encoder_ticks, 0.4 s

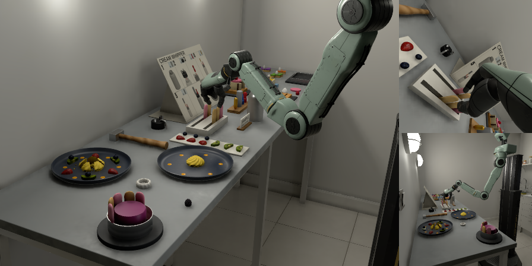R joints 29 18 105 -4 -75 -30, 616 -328 114, 1 -43 -90, 99 -14 8, 14, tips 19 33 149, 20 80 151, 8 52 89, -13 48 79. Torso joints 731. Base. Camera 35 1364 672, 33 -87 -36, -93 -37 3
2382,2250,3238,1998,1198,1710,14,19,33,149,20,80,151,8,52,89,-13,48,79,731,0,0,2048

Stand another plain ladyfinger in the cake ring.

2382,2236,3202,1996,1246,1714,0,19,42,149,22,69,151,8,52,89,-13,48,79,731,0,0,2048
